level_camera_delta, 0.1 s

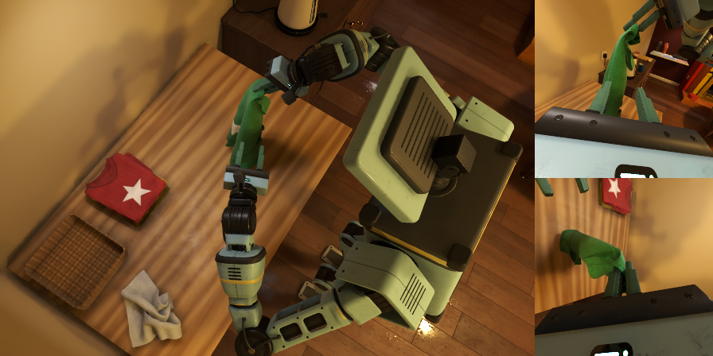R 75 956 632, -65 75 11, -74 -66 12, 8. L 60 1037 497, 13 11 99, 99 3 -14, 42. Base. Camera 1412, 9 92 37, 100 -10 0

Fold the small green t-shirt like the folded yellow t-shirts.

R499499509500506500501 L509500510506499497505
